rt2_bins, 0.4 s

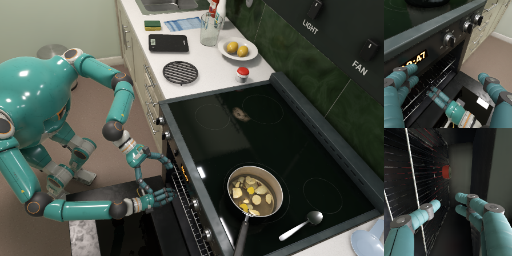R 781 -80 671, 67 71 -23, 15 17 97, 25, tips 0 -22 146, 12 20 147, -12 20 147. L 748 -136 897, 81 -10 -58, -13 -99 -2, 104, tips 0 61 146, 12 -60 147, -12 -60 147. Camera 975 -590 1764, -18 63 -75, 92 38 10

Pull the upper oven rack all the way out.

0 128 128 99 128 128 128 203 128 128 128 128 128 128 128 128 128 128 127 99 128 128 128 44 128 128 128 128 128 128 128 128 128
